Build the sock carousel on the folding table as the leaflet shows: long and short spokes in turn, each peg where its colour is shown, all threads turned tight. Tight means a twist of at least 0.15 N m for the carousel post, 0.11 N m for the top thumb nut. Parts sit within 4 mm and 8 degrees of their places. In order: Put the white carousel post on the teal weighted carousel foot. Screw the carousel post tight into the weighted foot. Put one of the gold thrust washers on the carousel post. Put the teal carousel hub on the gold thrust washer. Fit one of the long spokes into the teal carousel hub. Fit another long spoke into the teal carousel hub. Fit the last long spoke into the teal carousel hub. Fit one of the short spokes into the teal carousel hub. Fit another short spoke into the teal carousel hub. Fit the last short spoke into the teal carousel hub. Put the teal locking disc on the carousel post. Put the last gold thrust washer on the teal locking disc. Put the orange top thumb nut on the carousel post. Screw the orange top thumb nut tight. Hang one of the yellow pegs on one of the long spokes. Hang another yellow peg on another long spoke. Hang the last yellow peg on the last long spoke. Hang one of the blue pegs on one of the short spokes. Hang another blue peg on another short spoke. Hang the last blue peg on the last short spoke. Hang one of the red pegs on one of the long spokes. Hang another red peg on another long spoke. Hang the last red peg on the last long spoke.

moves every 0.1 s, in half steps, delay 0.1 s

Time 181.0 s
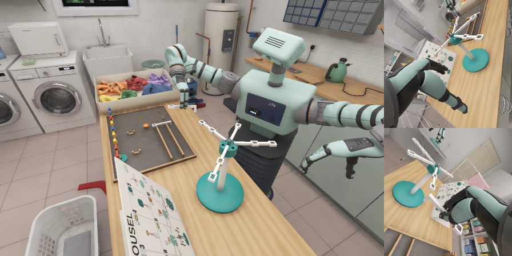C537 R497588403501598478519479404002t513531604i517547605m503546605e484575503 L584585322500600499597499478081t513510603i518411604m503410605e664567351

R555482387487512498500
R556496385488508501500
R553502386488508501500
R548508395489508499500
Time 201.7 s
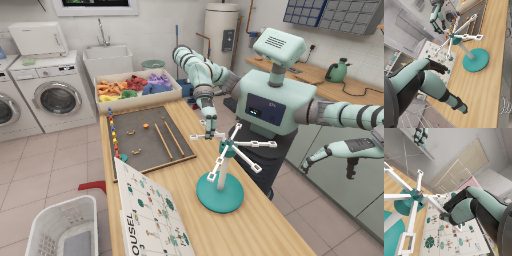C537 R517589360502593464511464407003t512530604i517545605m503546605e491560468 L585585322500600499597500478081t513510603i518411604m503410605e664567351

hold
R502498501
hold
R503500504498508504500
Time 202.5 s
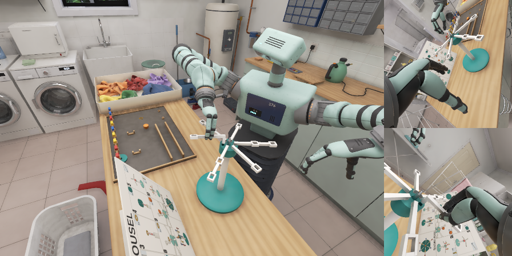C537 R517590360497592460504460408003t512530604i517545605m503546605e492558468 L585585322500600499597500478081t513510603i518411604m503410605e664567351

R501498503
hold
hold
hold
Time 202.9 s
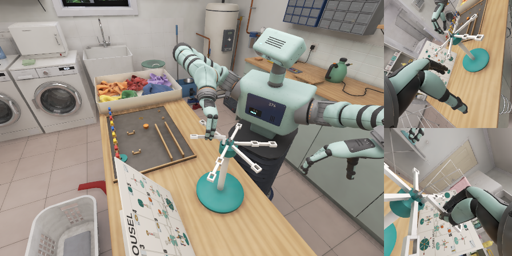C537 R517590360494592460503460408003t512530604i517545605m503546605e493557468 L585585321500600499597500478081t513510603i518411604m503410605e664567351

hold
R503496504
hold
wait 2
R499500506
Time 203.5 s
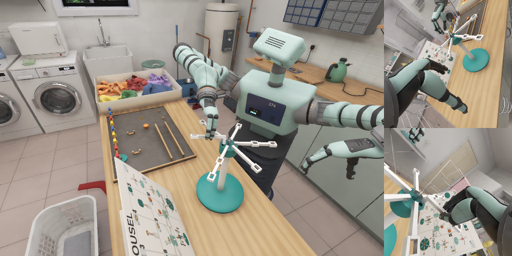C537 R518590360494592460503460408003t512530604i517545605m503546605e493557468 L585585321500600499597500478081t513510603i518411604m503410605e664567351

R499502506497500501500
R499504506
R499504506500502500500
R501502507503508499500
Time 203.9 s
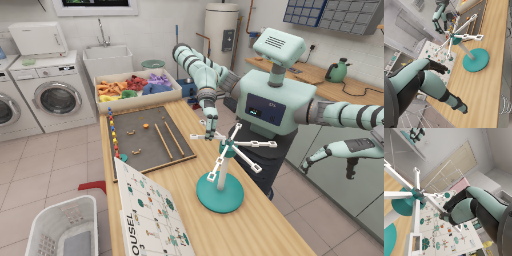C537 R517591360494591459502460409003t512530604i517545605m503546605e492558469 L585585321500600499597500478081t513510603i518411604m503410605e664567351

R502500510505514498500
R504498506518516500500
R502498501530514499500
R500498496532508498500
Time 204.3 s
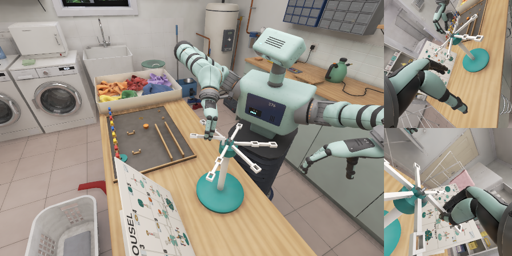C537 R517592361491596472492472404003t513530604i517545605m503546605e496554465 L585585322500600499597500478081t513510603i518411604m503410605e664567351

R501500494530502497500
R502500496519500498500
hold
hold
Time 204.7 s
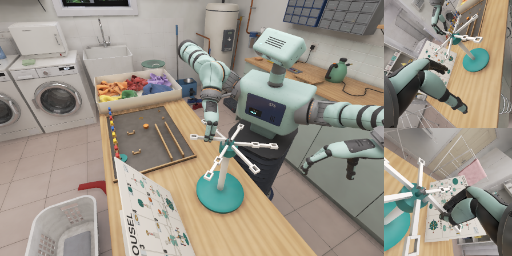C537 R517593360492599487491486401003t512530604i517545605m503546605e499553460 L584585321500600499597500478081t513510603i518411604m503410605e664567351

hold
hold
hold
R500502496508492502500
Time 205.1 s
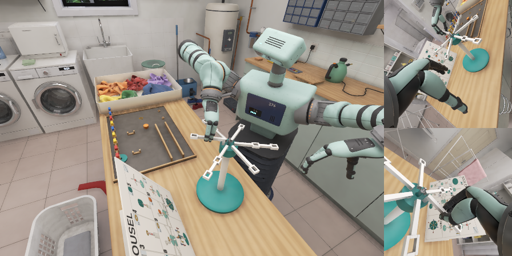C537 R518593361491599487491486401003t512530604i517545605m503546605e499552460 L585585322500600499597500478081t513510603i518411604m503410605e664567351

R500506491516484504500
R499506493513488502500
R500506500
R500510504499500497500
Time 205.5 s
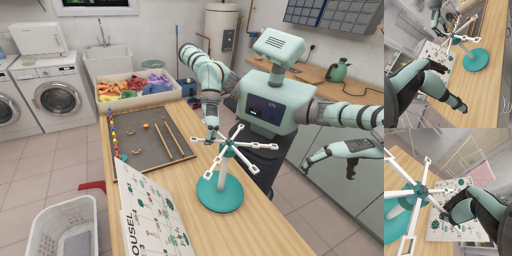C537 R517594359491599494499494400003t512530604i517545605m503546605e500554456 L585585321500600499597500478081t513510603i518411604m503410605e664567351

R499508506498500495500
R497504505
hold
hold
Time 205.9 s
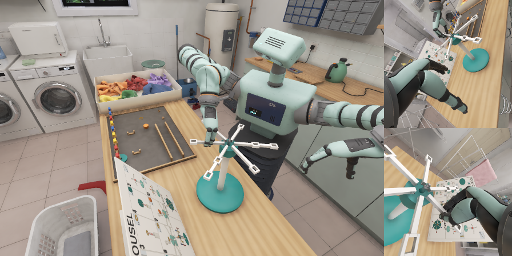C537 R517596359493600494499494400003t513530604i517545605m503546605e499556456 L585585322500600499597500478081t513510603i518411604m503410605e664567351

R501496503
Rt502514495i500490496m500496498
Rt501505499i500497499m500498500
Rt500499500i500501500m500501500
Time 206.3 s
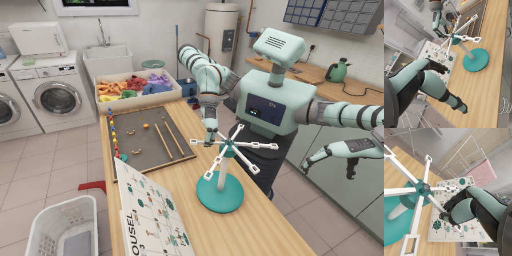C537 R517596359493600494499494400003t513530604i517545606m503546605e499556456 L585585321500600499597500478081t513510603i518411604m503410605e664567351

R501498503t500499500i500501500m500501500
Rt500499500i500502500m500502500
Rt500498500i500502500m500503500
Rt500495500i499507500m500507500
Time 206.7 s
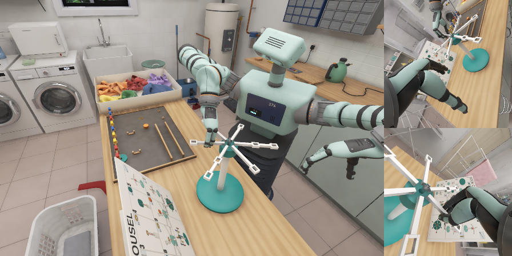C537 R517596359493600494499494400008t512527605i517548606m503548606e499556456 L585585321500600499597500478081t513510603i518411604m503410605e664567351

Rt500489500i500512500m500512500
Rt500488500i500514500m500514500
Rt500492500i501510500
hold
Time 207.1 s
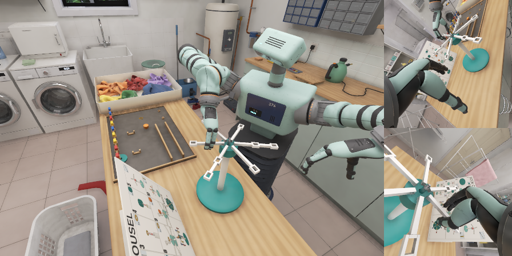C537 R517596359493600494499494400033t512516605i517562606m503562606e499556456 L585585321500600499597500478081t513510603i518411604m503410605e664567351

hold
hold
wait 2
R500500504e504496496
R500498504e504496497
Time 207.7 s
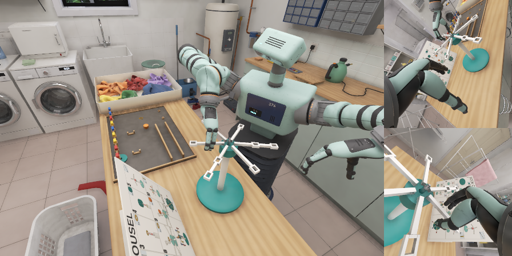C537 R517597359493600494499494400036t512515605i517563606m503564606e499556456 L585585321500600499597500478081t513510603i518411604m503410605e664567351

R500476504
R500454504
R501446503
R501452503
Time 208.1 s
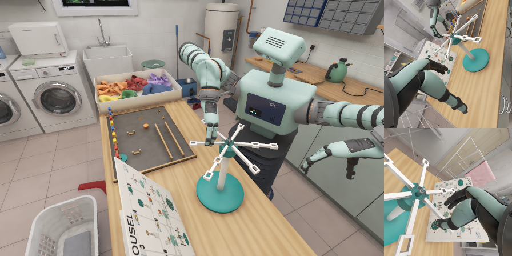C537 R517591359493600494499494400036t512515605i517563606m503564606e500554457 L585585321500600499597500478081t513510603i518411604m503410605e664567351

R501470503
hold
hold
hold
R500498504
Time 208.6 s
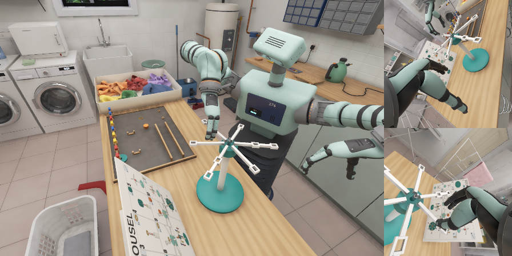C537 R517586359493600494499494400036t512515605i517563606m503564606e502552456 L585585321500600499597500478081t513510603i518411604m503410605e664567351

hold
R500498504
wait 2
Ri500501500
Rt513505500i501510500m500504501
Rt535523494i502526497m500515502
Rt544541481i504544486m500545495
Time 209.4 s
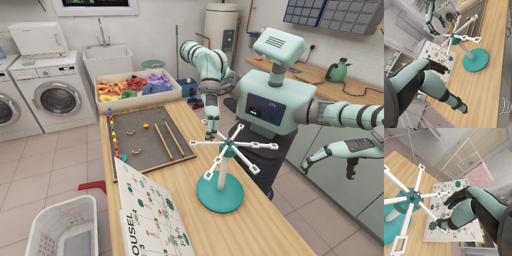C537 R517586359493600494499494400037t515516605i518566606m503565606e502552456 L585585321500600499597500478081t513510603i518411604m503410605e664567351

Rt531554467i504542480m500556482
Rt504552462i503530480m501544479
Rt490536474i501515487
Rt492515488i500504496m500504497
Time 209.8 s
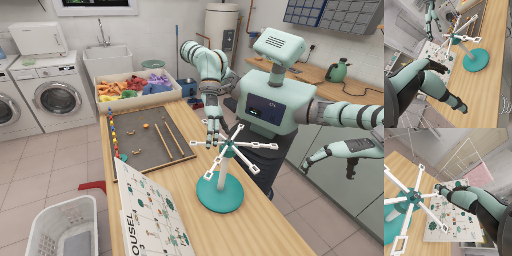C537 R517586359493600494499494400036t561569576i522614588m503620594e502552456 L585585321500600499597500478081t513510603i518411604m503410605e664567351

Rt496502499i497491509m500492506
Rt496488509i492466522m499459518
Rt488477511i492441522m500424500
Rt479466506i496435511m501425472
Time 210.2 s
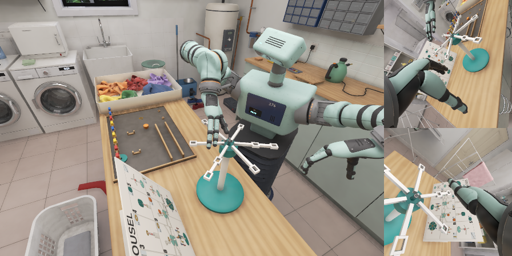C537 R517586359493600494499494400008t549579570i516599600m503600603e502552456 L585585321500600499597500478081t513510603i518411604m503410605e664567351

Rt472464495i499456501m502454458
Ri501480497
Rt489485496i500493499m501497488
Rt496495499i500497499
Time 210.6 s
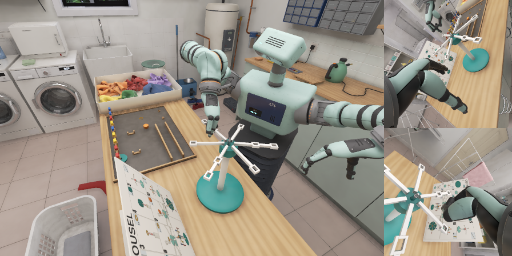C537 R517586359493600494499494400000t521542569i514545606m505537565e502552456 L585585321500600499597500478081t513510603i518411604m503410605e664567351

R496498507500502500500t497497499i500496499
R477498520492514498500t498498499i501496499m500500499
R454498533483530498500i501496499
R430498550475546496500i500499500
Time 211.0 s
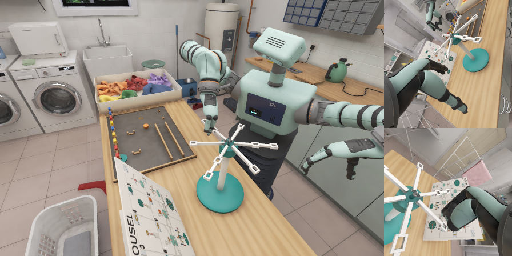C537 R514586361493599490491490401000t518537568i514541605m505537563e499551462 L585585321500600499597500478081t513510603i518411604m503410605e664567351

R416500561471556495500
R410506564469560495500e486494576
R408514563467562495500e489500566
R409530562469560495500
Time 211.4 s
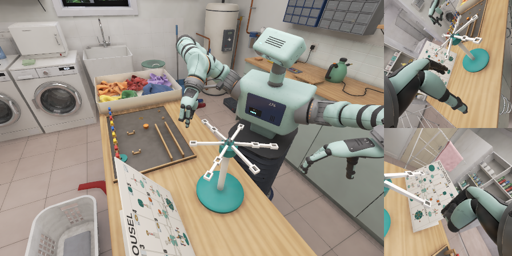C537 R495588373489595472451470418000t518537568i514540605m505537562e495550480 L585585322500600499597500478081t513510603i518411604m503410605e664567351

R410546558470560496500
R416562552473556495500
R420574547475550496500
R426580545477548497500
